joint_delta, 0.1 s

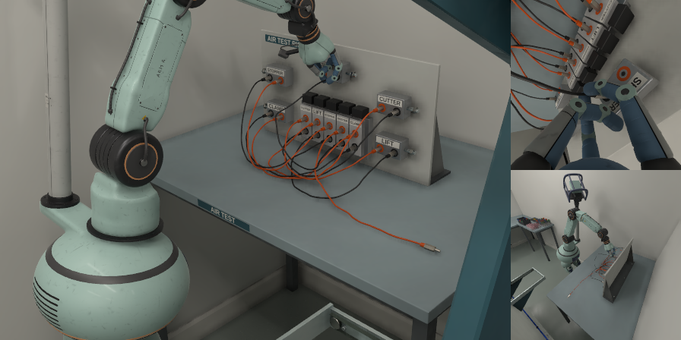R joints 0 13 91 1 35 -2, 607 2 258, 53 1 -85, 85 2 53, 25, tips 0 28 103, 7 -15 136, -9 -14 137. Torso joints 249. Base. Camera -644 -1115 778, 59 68 -43, 74 -67 -4

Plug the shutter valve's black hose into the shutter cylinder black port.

R501520472501502499485t500500500i489511500m510513501 B500500500
